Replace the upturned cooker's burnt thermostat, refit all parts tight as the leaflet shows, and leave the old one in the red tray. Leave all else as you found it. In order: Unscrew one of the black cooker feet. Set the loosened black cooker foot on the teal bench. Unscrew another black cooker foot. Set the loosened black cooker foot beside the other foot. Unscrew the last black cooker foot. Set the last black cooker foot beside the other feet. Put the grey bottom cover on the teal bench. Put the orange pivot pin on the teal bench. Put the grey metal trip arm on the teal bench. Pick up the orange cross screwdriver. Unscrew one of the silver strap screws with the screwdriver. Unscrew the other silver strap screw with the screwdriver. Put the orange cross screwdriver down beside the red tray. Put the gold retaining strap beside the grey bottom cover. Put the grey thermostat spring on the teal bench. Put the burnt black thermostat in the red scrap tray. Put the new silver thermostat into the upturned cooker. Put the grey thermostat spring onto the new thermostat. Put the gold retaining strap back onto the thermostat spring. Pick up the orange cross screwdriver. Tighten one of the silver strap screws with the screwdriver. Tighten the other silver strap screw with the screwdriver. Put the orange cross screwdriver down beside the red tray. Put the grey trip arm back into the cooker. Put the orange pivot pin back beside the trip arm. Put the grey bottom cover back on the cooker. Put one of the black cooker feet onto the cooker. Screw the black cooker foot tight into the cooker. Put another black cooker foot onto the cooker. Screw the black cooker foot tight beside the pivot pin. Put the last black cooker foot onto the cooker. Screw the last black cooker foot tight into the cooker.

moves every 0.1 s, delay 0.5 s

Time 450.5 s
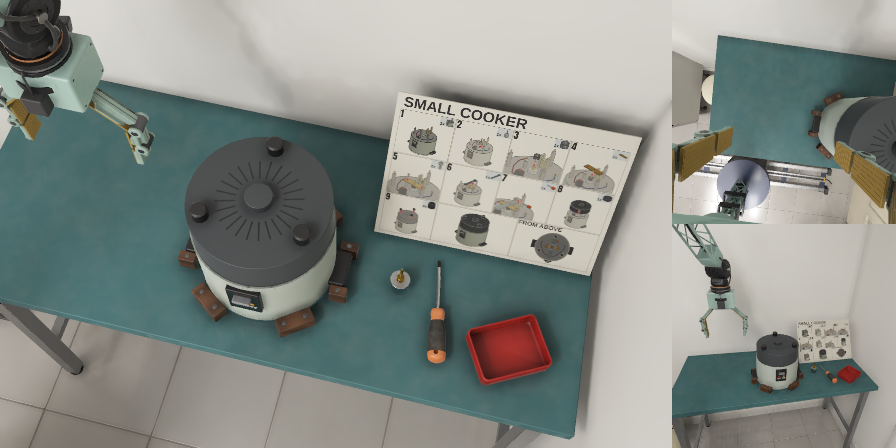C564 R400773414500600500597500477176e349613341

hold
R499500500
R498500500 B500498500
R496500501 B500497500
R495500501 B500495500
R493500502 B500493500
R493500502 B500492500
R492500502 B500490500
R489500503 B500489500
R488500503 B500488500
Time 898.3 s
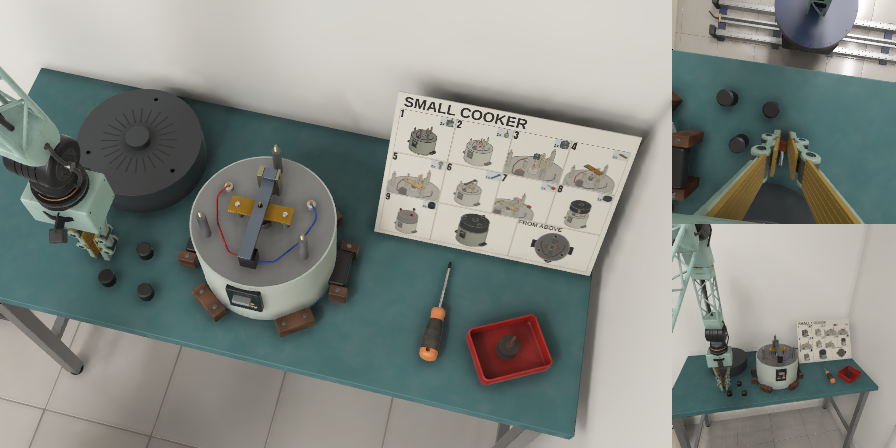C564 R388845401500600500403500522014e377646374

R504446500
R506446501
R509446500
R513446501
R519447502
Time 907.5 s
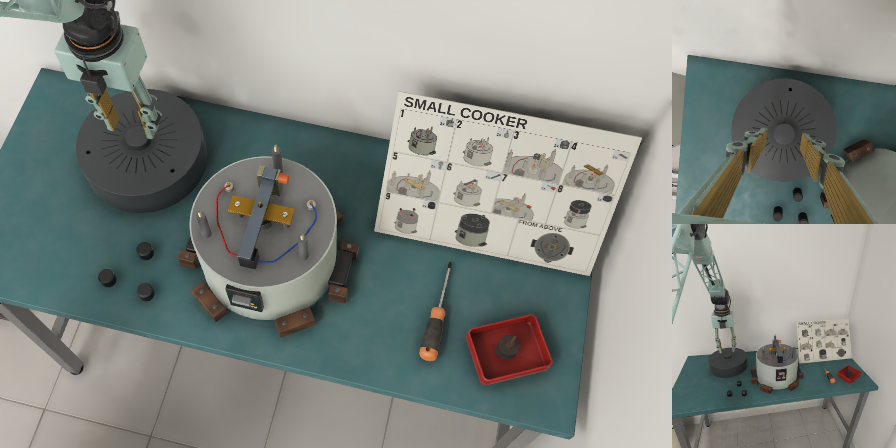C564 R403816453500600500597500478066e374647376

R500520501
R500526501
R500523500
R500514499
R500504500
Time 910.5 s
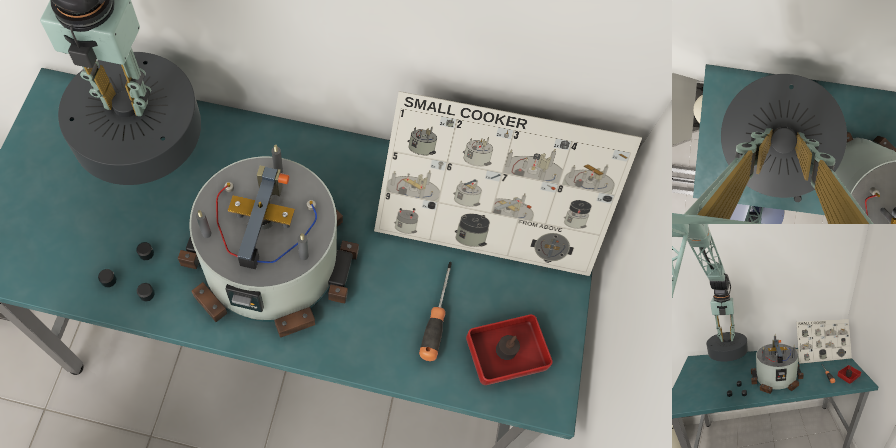C564 R405791451500600501597500478046e372635366

R533461474
R537468469
R541478466
R544486464
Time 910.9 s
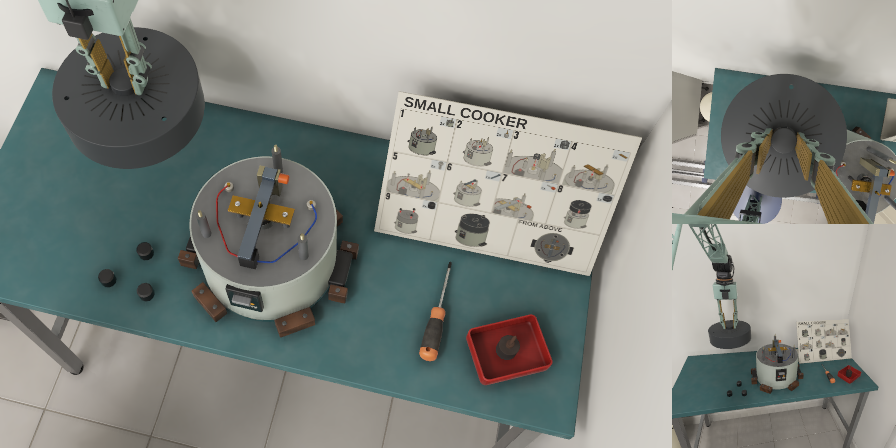C564 R411768446500600501597500478046e371623354

R545493464
R545497464
R545500463
R545500463
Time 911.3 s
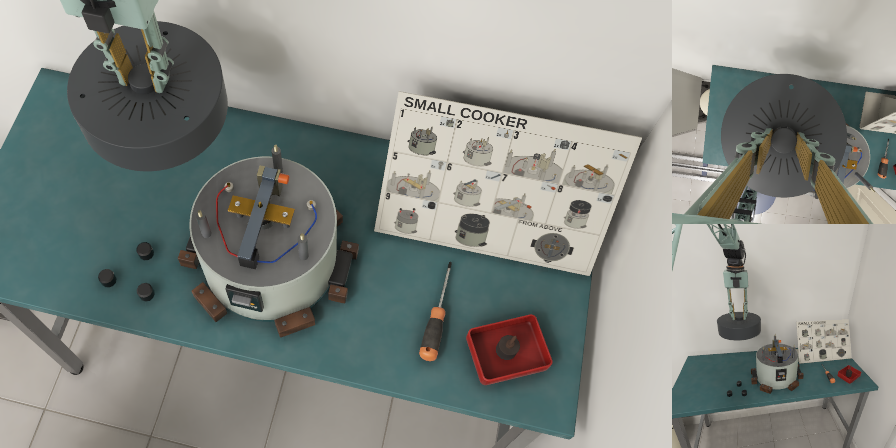C564 R425753434500600501597501478046e375615342

R545503463
R543508464
R537520470
R529532477
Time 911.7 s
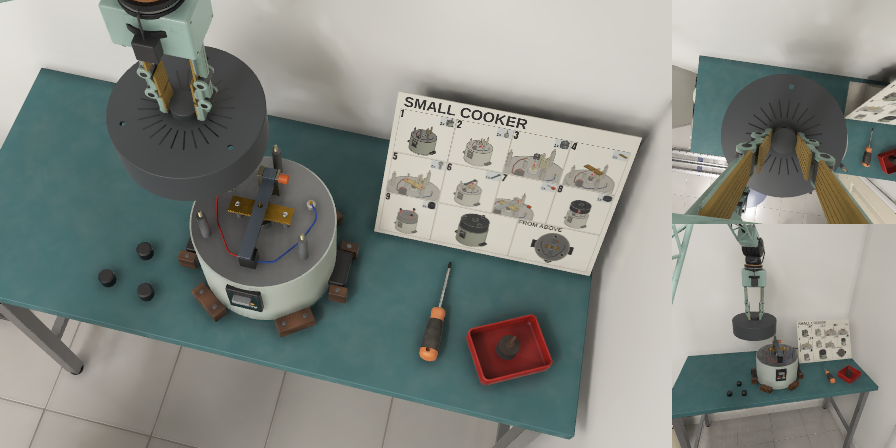C564 R444751419499600501597501478046e383613333

R516542488
R505545496
R499544500
R499539501
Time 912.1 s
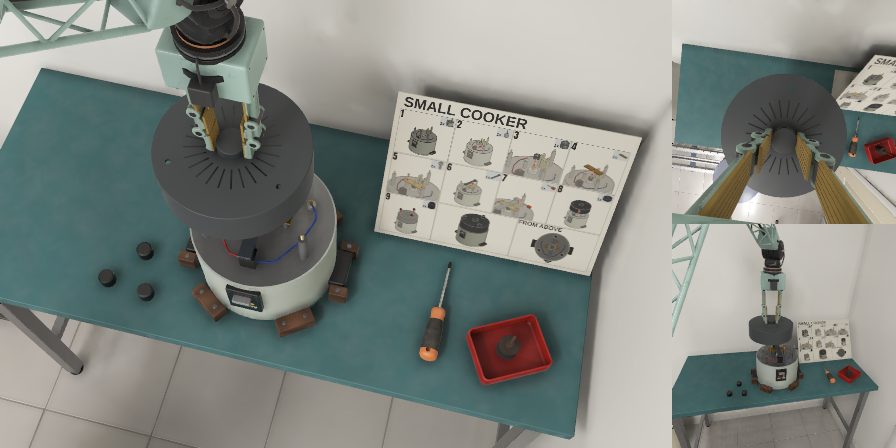C564 R463754403499600501597501478046e393613326

R499523501
R499507501
hold
hold
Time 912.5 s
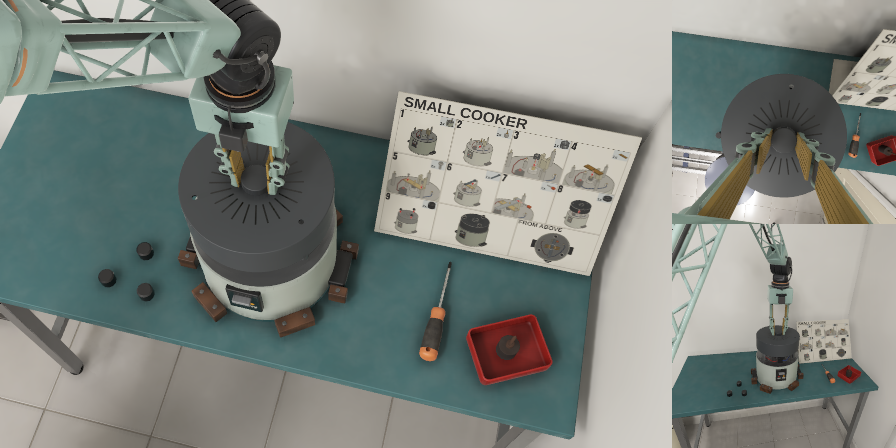C564 R469771398499600500597501477046e401619328

hold
hold
hold
R500500500
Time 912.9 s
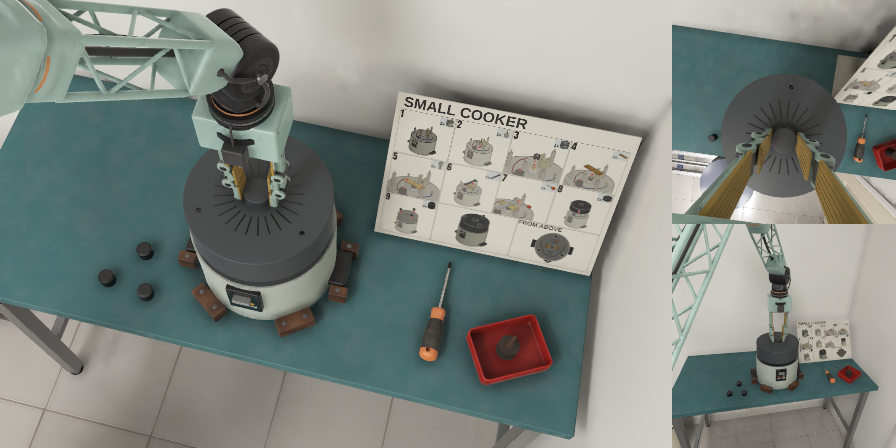C564 R469780399500600500597500477046e404623332

R500501500
R500504500
R500507500
R500509500
R500509500
R500505500
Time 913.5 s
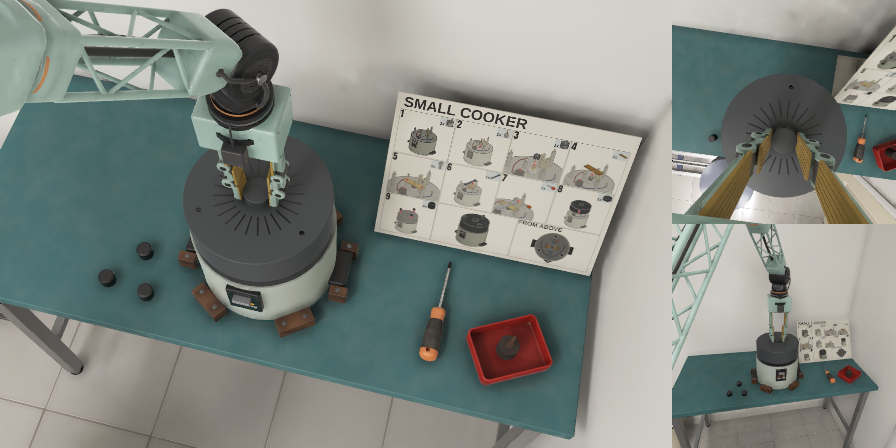C564 R469780399500600500597500477046e404623332

hold
hold
hold
R500502500500500500514
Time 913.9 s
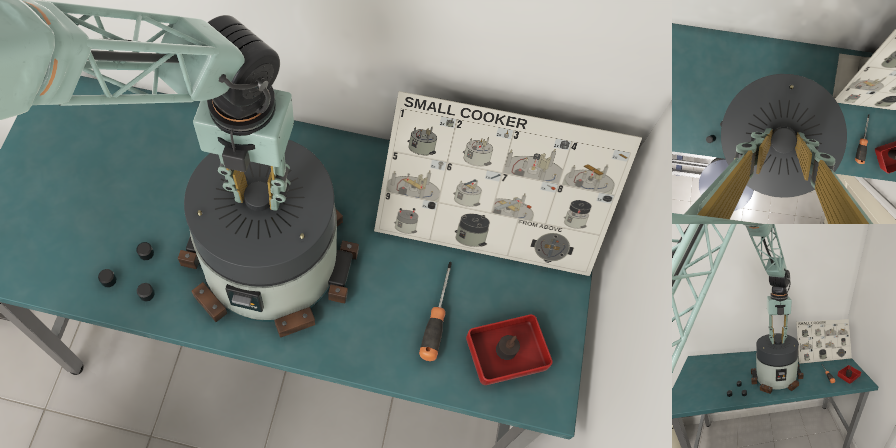C564 R469784399500600500597500477046e405624333

hold
hold
hold
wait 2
R500489499
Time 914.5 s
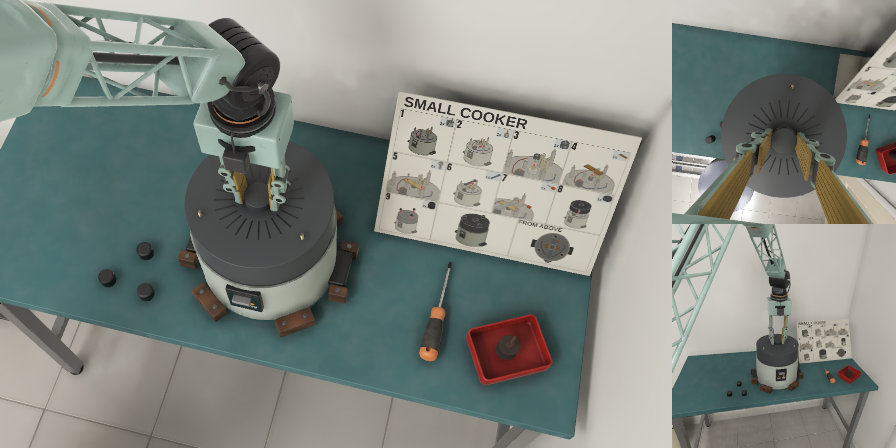C564 R469784399500600500597500478047e405624333

R498479499500501500500
R487476495500506500500
R474484492500512500485
R461492487500520500500
R454497484500526500500
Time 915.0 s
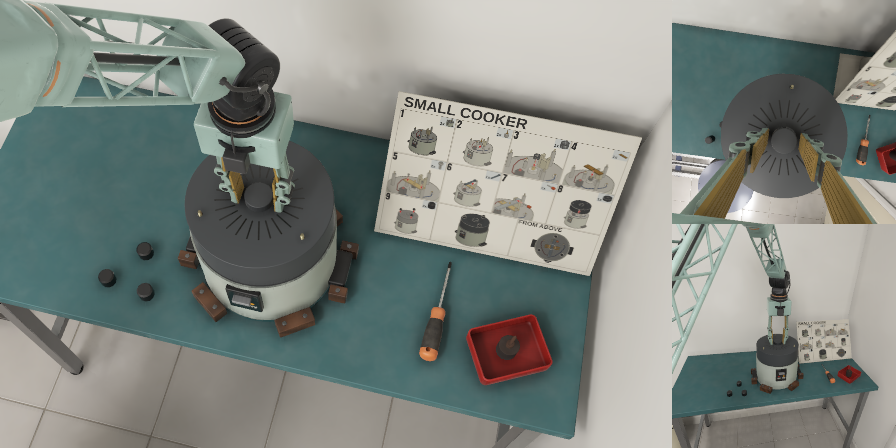C564 R469784399500600500597500478061e405625333

R451500483499529501500
R450500483499530502500
R450500483499530502500
R451503483499529502500
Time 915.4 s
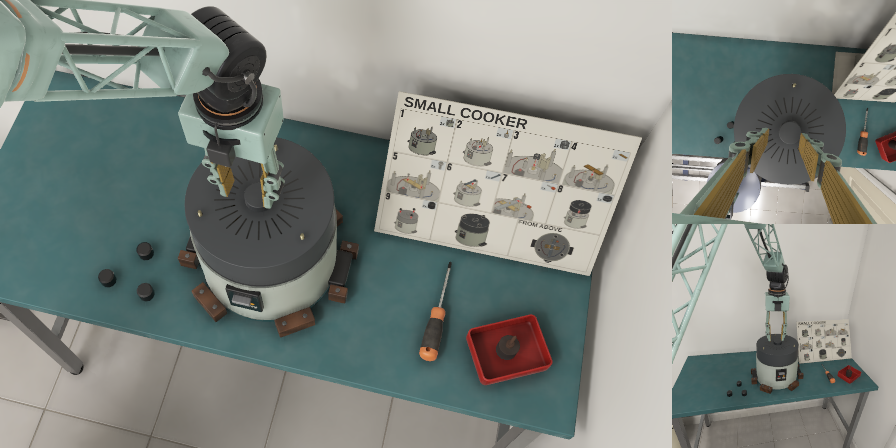C564 R463776397500600501595500469060e400618329

R454512485499529502500
R459524487500529502500
R466536489500529502500
R473543490499527502500
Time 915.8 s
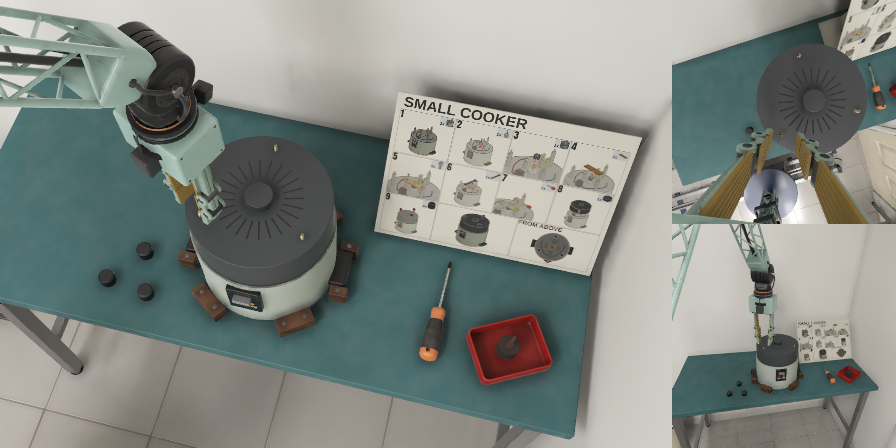C564 R443776390502600501574500433046e387609324

R481548494499516502500
R486550496500505502500
R490550496
R493551497
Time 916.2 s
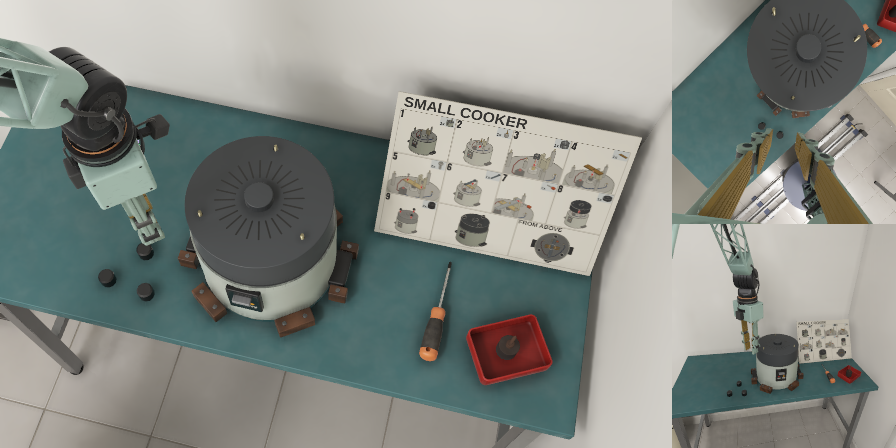C564 R423781384502600501539500408046e378605322

R494551498
R496550500
R498543500
R499534499
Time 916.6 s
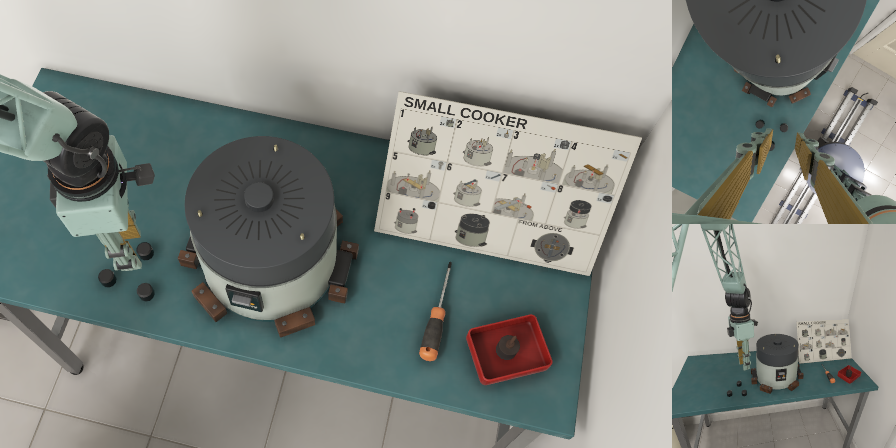C564 R414801380501600500514500401046e382613334

R500518499
R500505500
hold
hold
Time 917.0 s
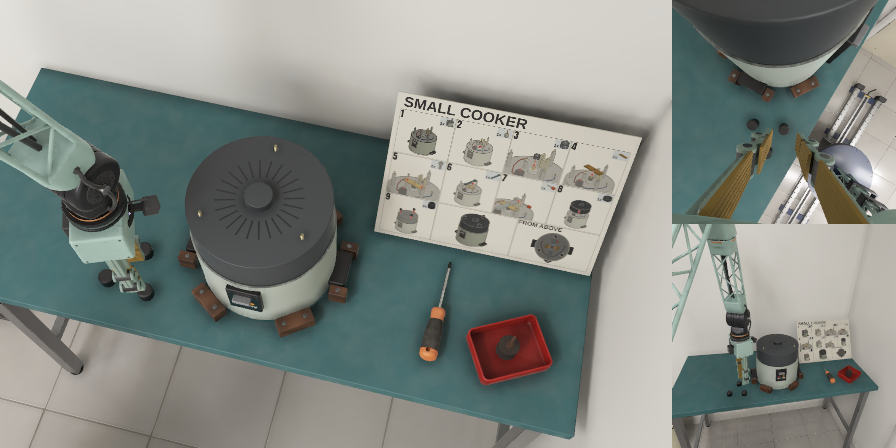C564 R411823380500600500514500401046e391627348

hold
hold
hold
R499504500
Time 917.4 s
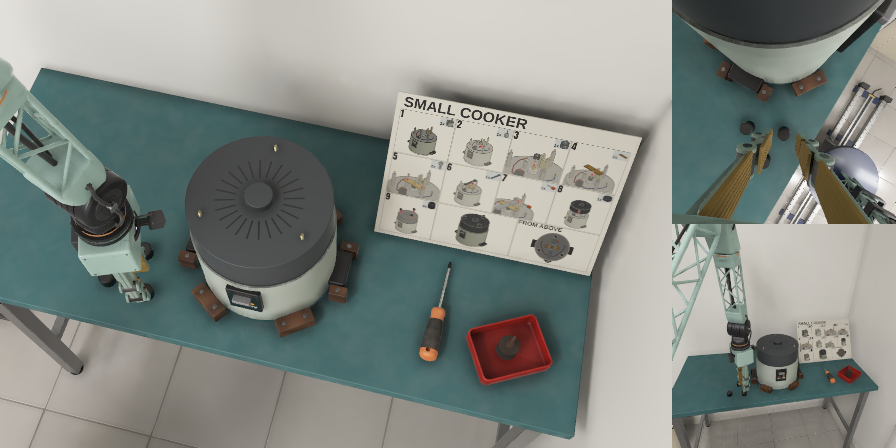C564 R411832380500600500514500401046e394634353

R499510500
R500523501
R500531500
R500526500
R500514500
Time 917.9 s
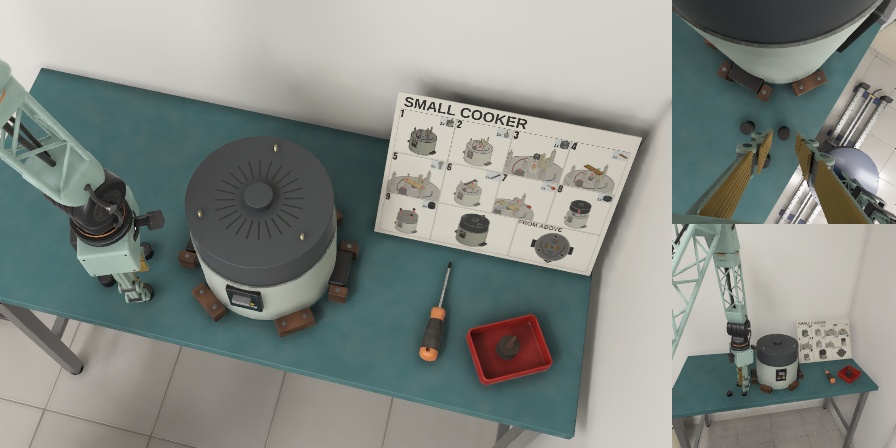C564 R411832380500600500514500401046e394633353

R500505500
hold
hold
R500499500500500500460
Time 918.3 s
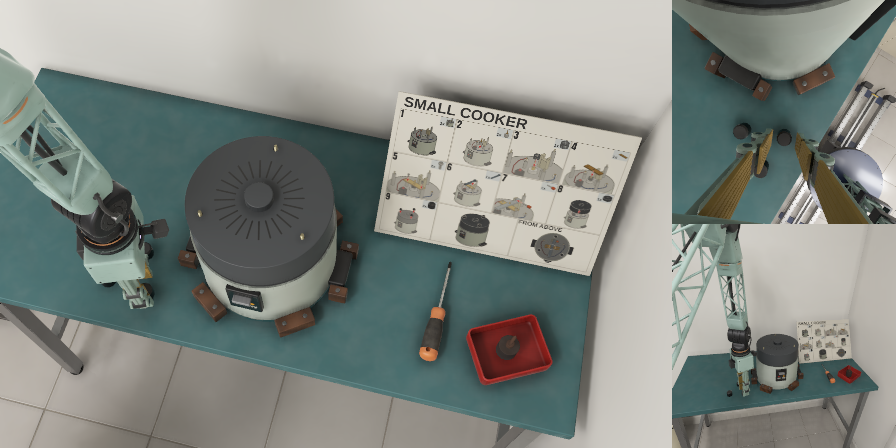C564 R411842380499600500515500401046e397641358

R500500500500500500460
R500500500500500500460
R500500500500500500463
hold
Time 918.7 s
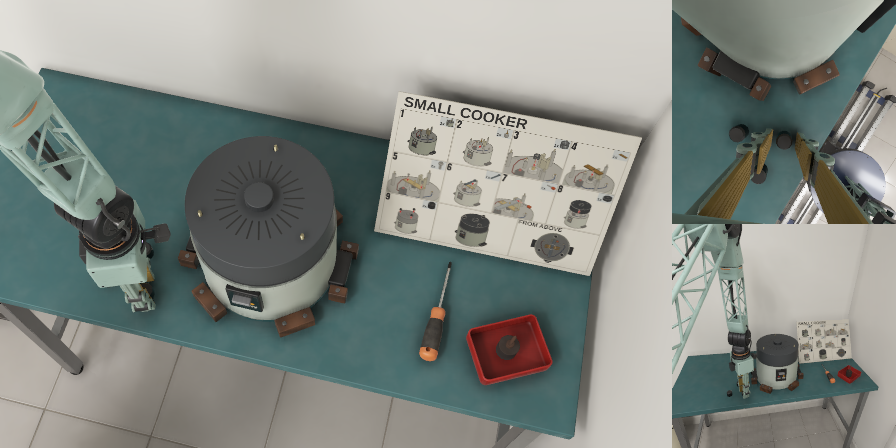C564 R411844380500600500514500401046e399644361

hold
hold
hold
hold
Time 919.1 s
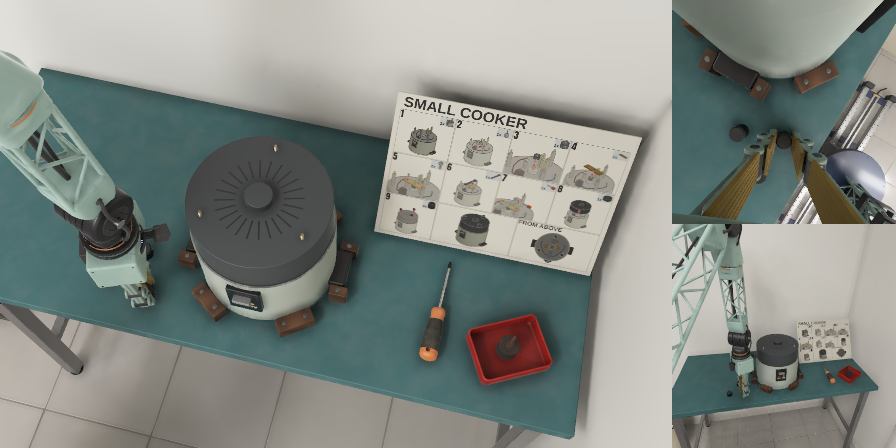C564 R411844380500600500514500401029e399644361

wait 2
R500481500500492500500
R500461500500482500500
R500449499500471500500
R501451501500464500500
R501450500499460500500
R501448500499459500500
R502450501498459500500
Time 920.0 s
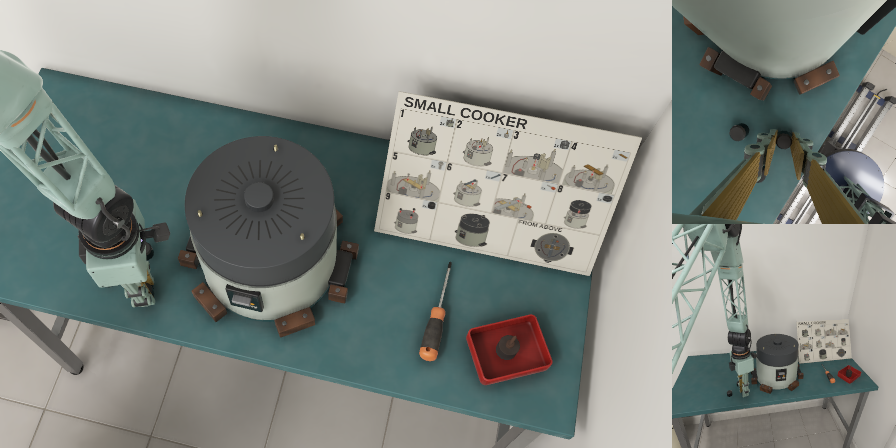C564 R411842380500600500519500402028e398642359

R503450501498459500500
R504450502499459501500
R504449502499460501500
R505450502499460500500
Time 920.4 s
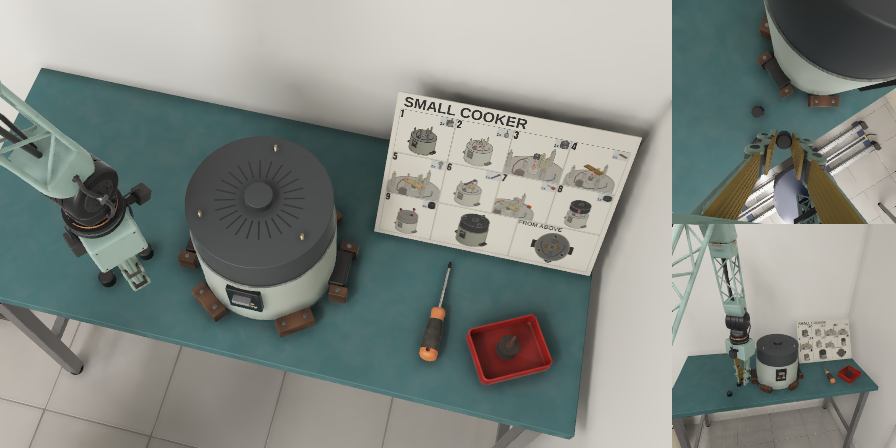C564 R411820380501600502563501423028e389624346

R506450502499459500500
R509450503499459500500
R510451503499459500500
R511452504499460500500
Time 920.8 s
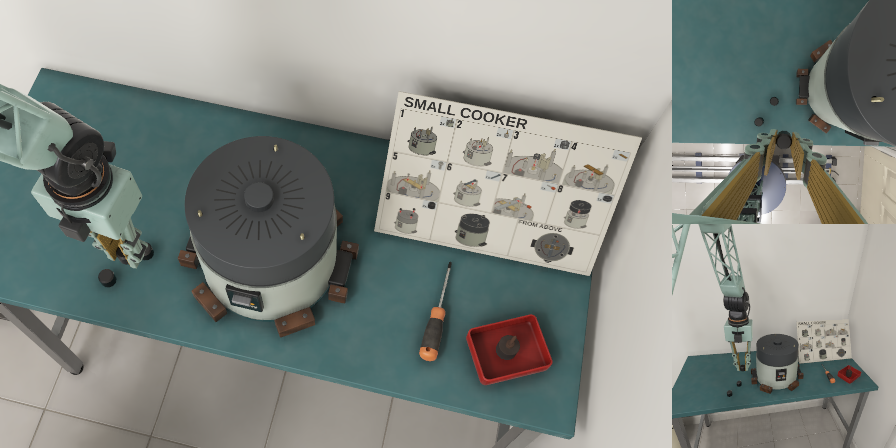C564 R412798380500600501596500473028e380611332

R514454505499461500500
R519457507499461500500
R525462509499461500500
R532475511499462500500
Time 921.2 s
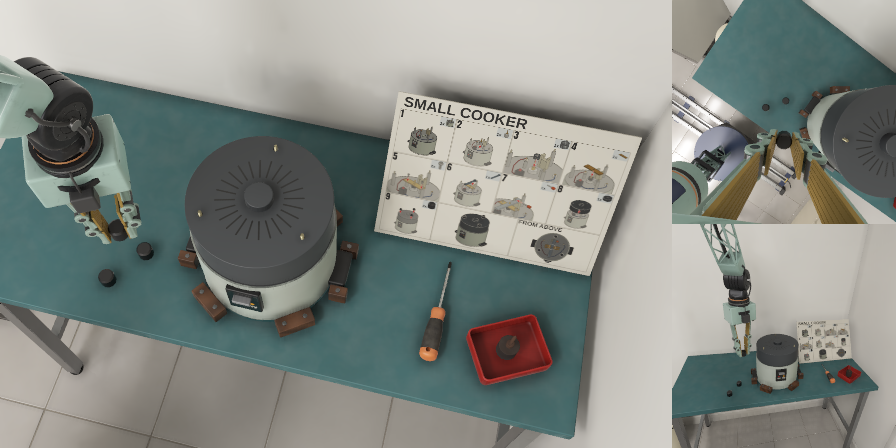C564 R415777381500600501595499533028e372601318

R539490514499463500500
R540509515500463500500
R535524513500462499500
R528538510501461498500
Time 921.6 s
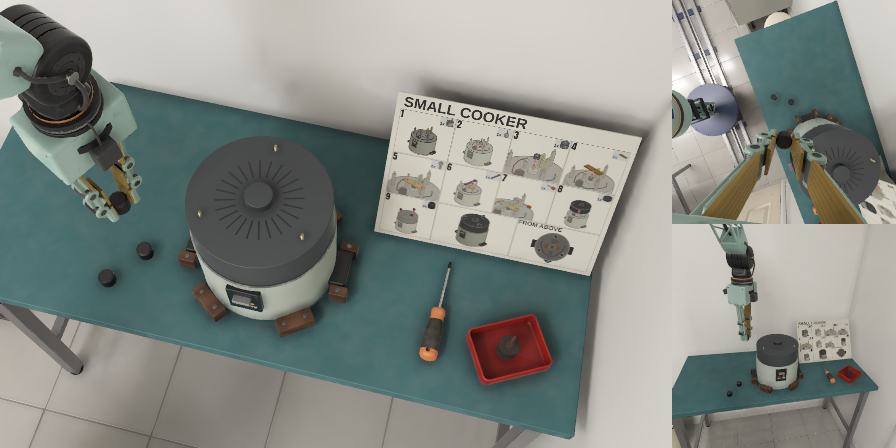C564 R421757383500600501560499580028e368596309

R520546507502460498500
R512549504502465498500
R506549502502475498500
R502538500501485498500
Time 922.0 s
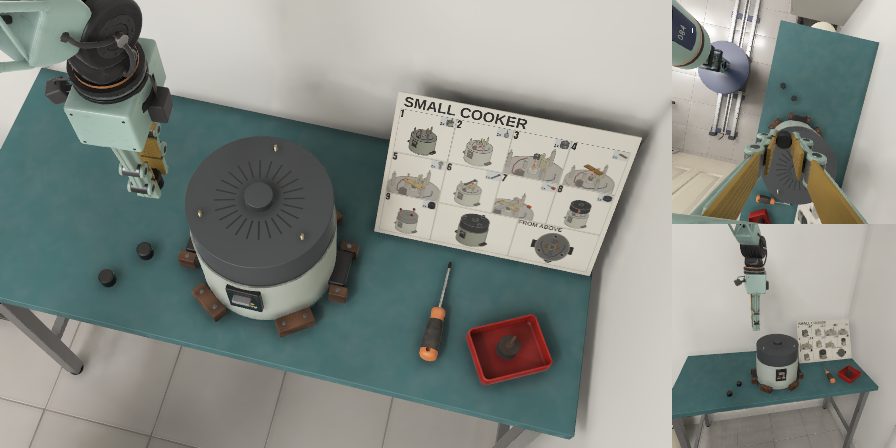C564 R435751388498600499508501600028e376599313

R501519500
hold
hold
R501501500
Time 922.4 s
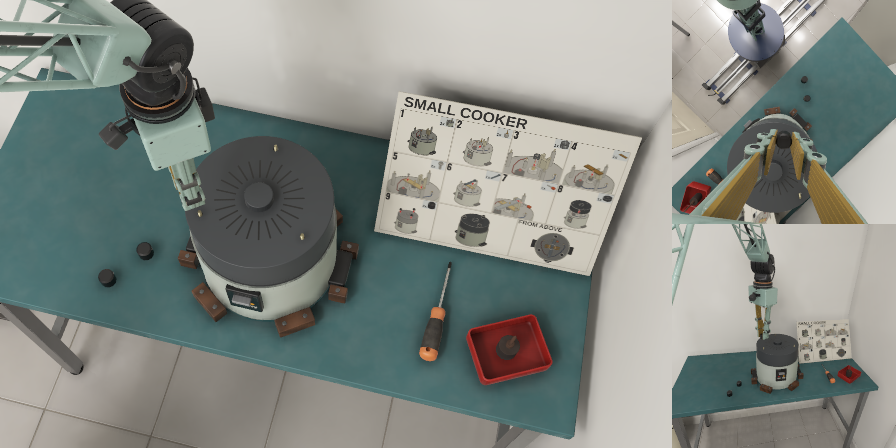C564 R444769391498600499454500589028e387608322

hold
hold
hold
hold
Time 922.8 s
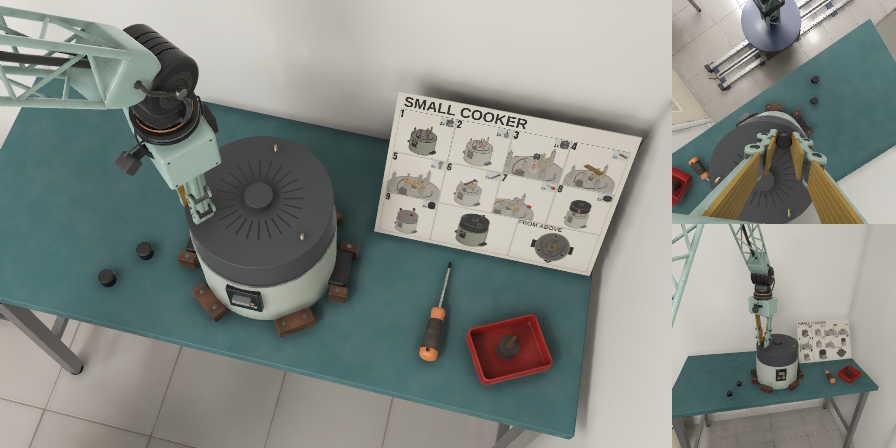C564 R444778391500600500443500582028e390612326

R501502501
R501505501
R501509500
R500510500
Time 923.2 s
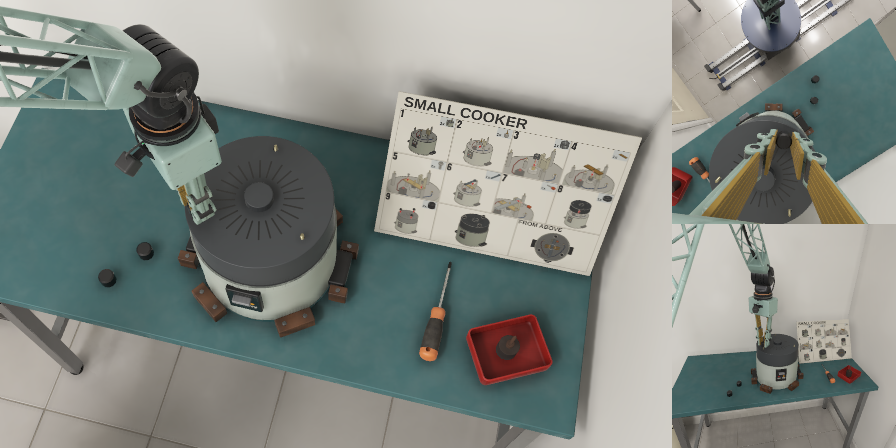C564 R445779391500600500443500582028e390612326

R500510500
hold
R500502500
hold
hold
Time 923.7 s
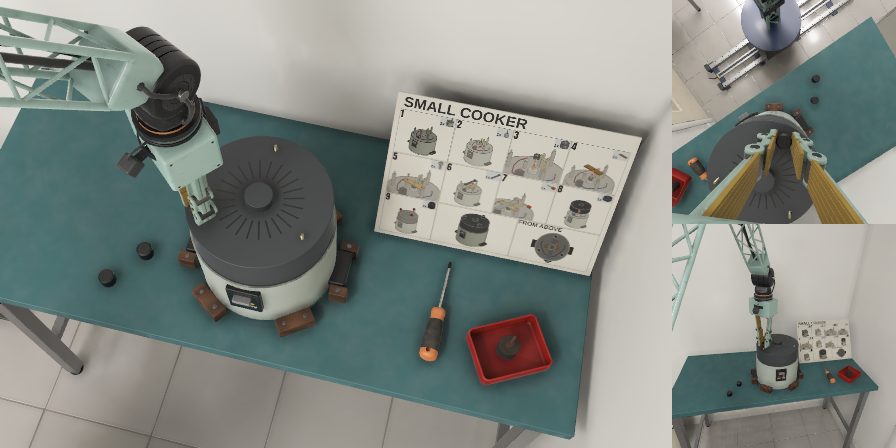C564 R445780392500600500443500582028e391613327

R500502500500517500500
R500502500500534500500
R500502500500541500500
R500502500501541500500
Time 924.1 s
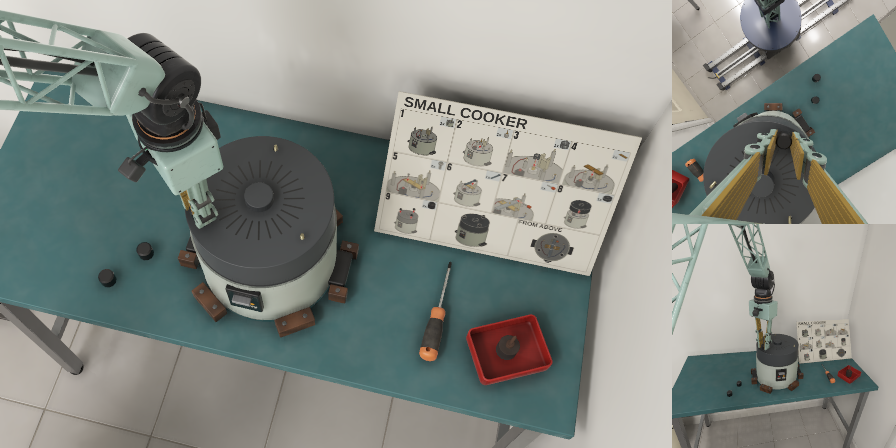C564 R445783392500600500443500582028e392614328

R500502500501541500500
R500502500500541500500
R500501500500541500500
R500501500501542500500
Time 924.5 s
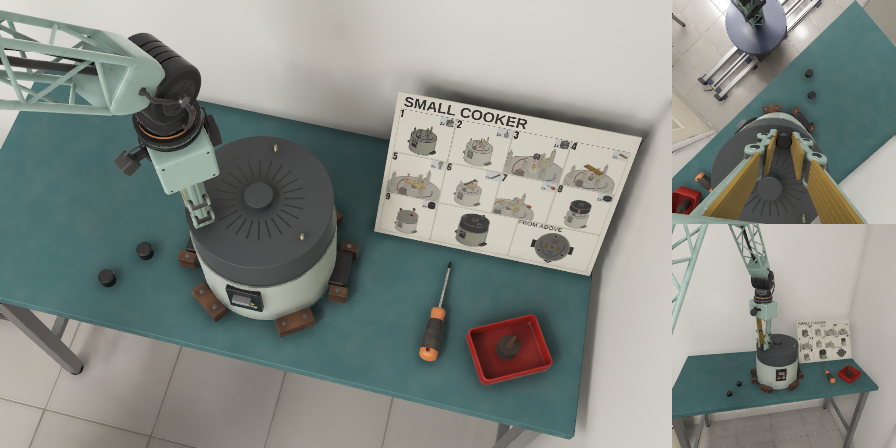C564 R445783392500600500464500593028e392614328

R500501500501542500500
R500501500500541500500
R500501501500541500500
R501501501501541500500
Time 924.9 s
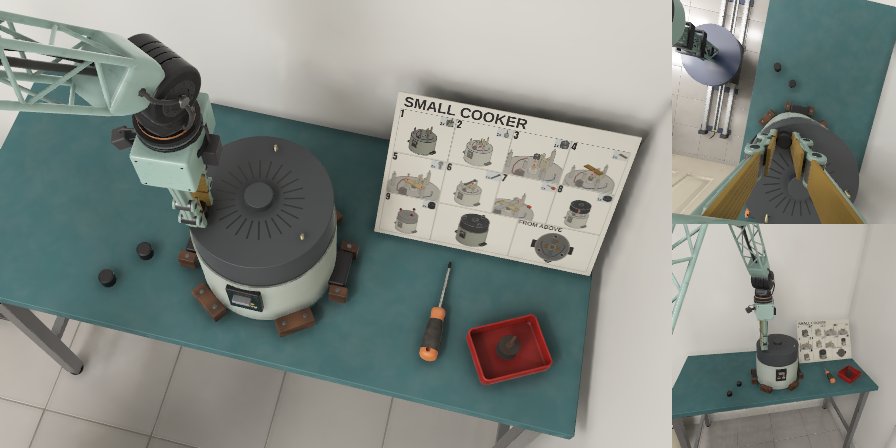C564 R445783391500600500523500597028e392614328

R501501501501541500500
R501501501500541500500
R501501501500541500500
R501501501501540500500
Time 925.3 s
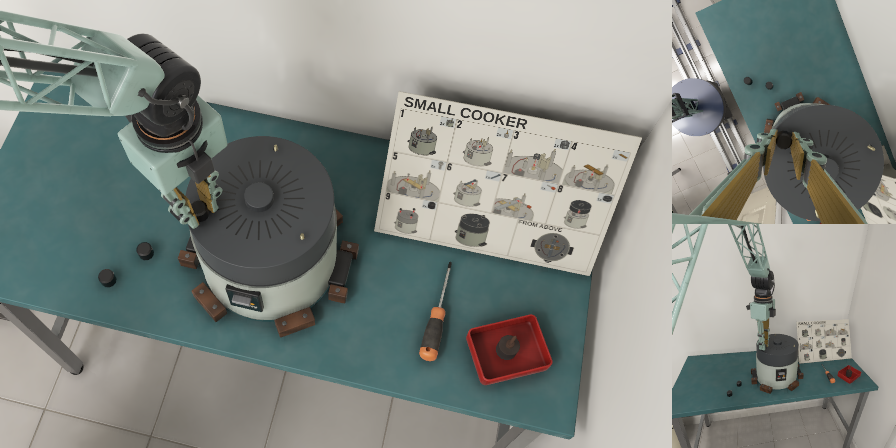C564 R445783391500600500575500566028e392614328

R501501501501541500500
R501501501500541500500
R501501501500541500500
R501501501501541500500
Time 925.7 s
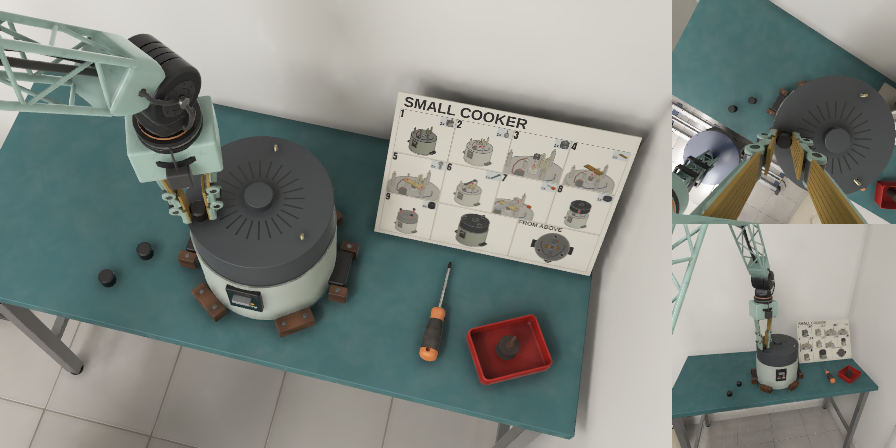C564 R445783391500600500599500510028e392614328

R501501501501541500500
R501501501500540500500
R501501501501541500500
R501501500501541500500
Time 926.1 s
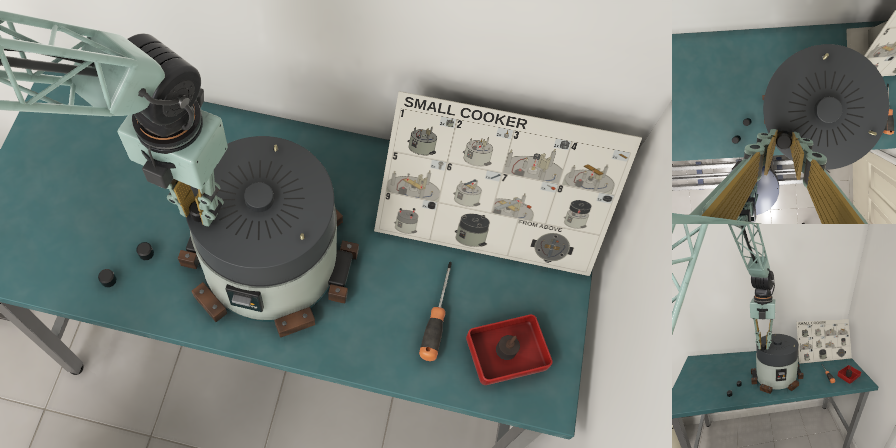C564 R445783391500600500588500452028e392614328

R501501500500541500500
R501501500500541500500
R501501500501540500500
R501501500501541500500
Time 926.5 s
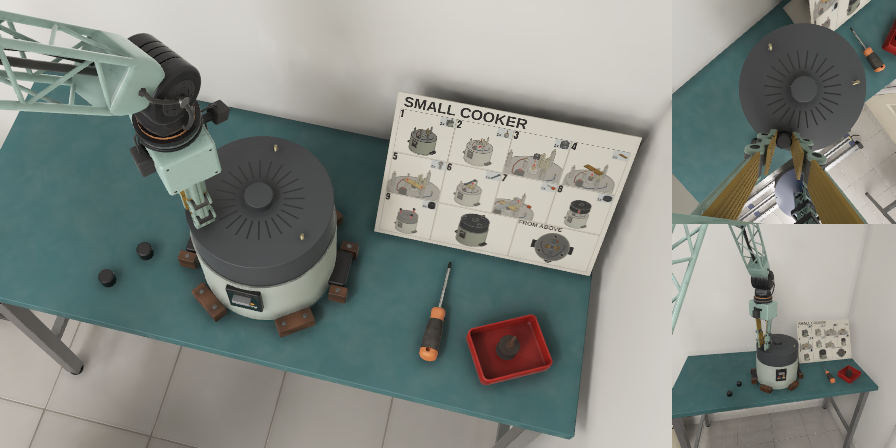C564 R445783391500600500544500410028e392614329

R501501500500541500500
R501501500500541500500
R501501500500541500500
R501501500500541500500
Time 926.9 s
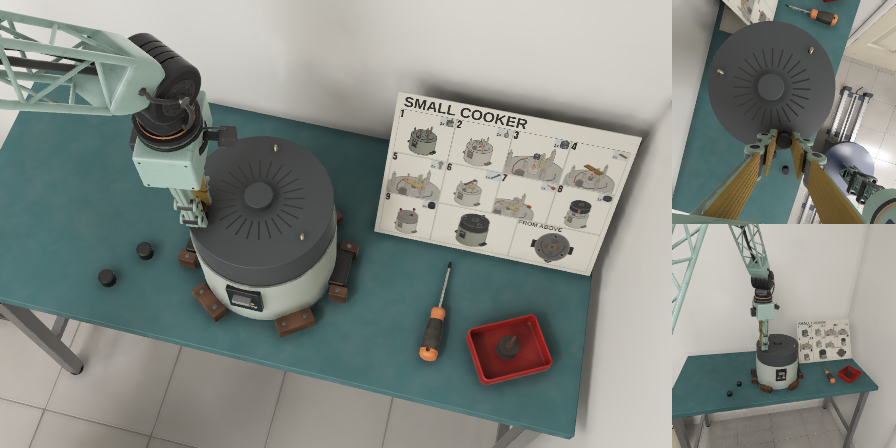C564 R445783392500600500485500401028e392614328

R501501500500540499500
R501501500500541499500
R501501500500541500500
R501501500500541500500
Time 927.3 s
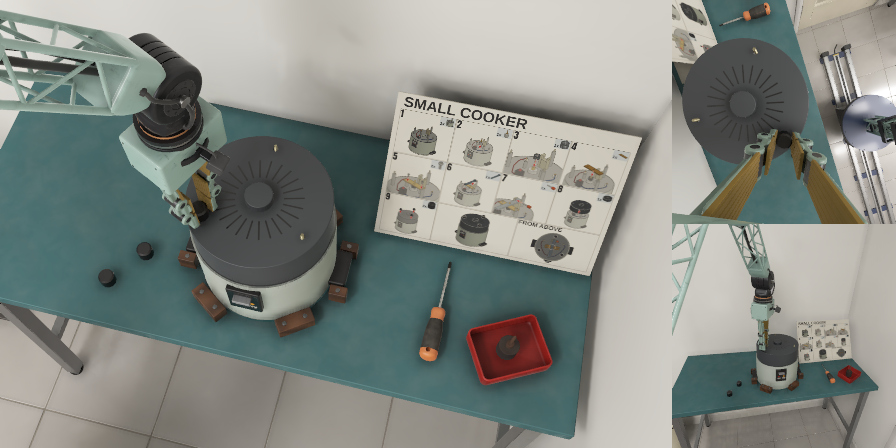C564 R445783392500600500431500427028e392614328

R501501500500540499500
R501501500500536500511
R501501500500521500500
hold
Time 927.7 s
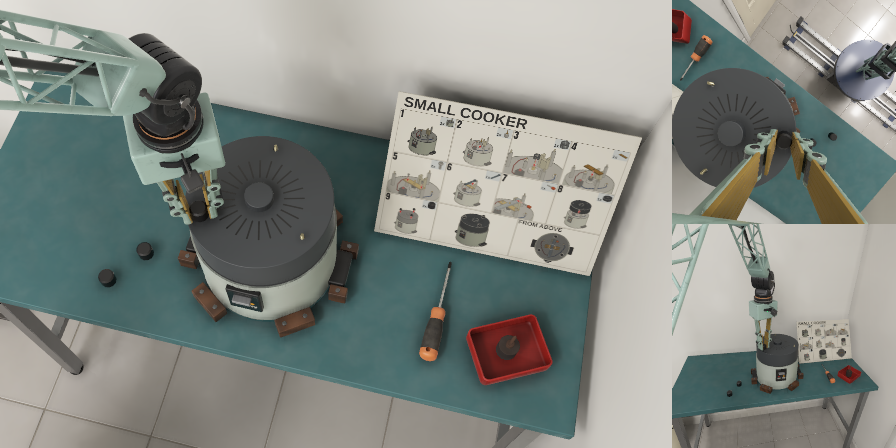C564 R445783392500600500402500480028e392614328

hold
hold
hold
R500500500500495500500
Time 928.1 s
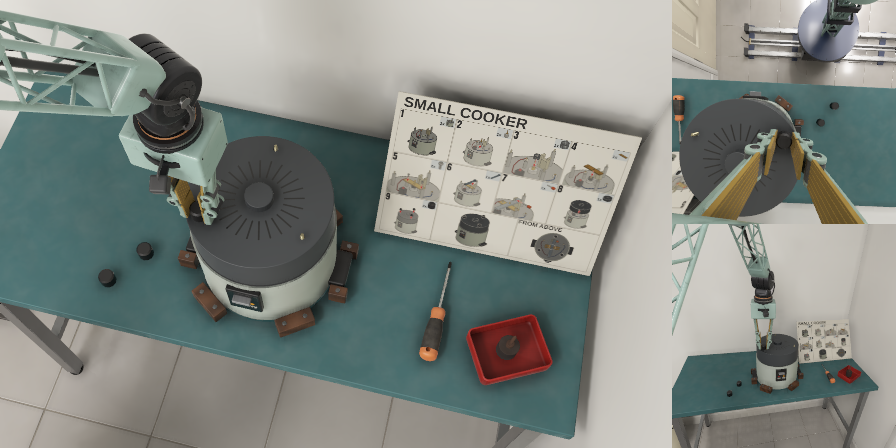C564 R445783392500600500407500537028e392614328

R500500500500479500500
R500500500500465500500
R499500500500459500500
R500500500500458500500
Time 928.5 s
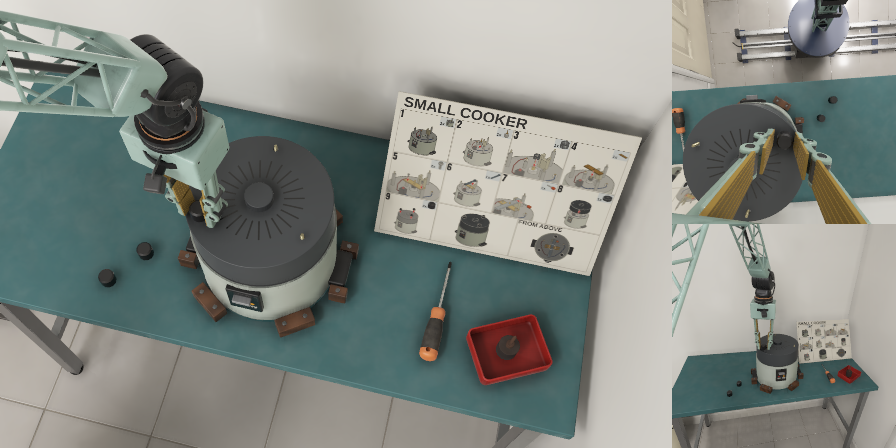C564 R445783392500600500410500543040e392614329

R500500500500459500500
R500500500500459500500
R500500500500459500500
R500500500500459500500
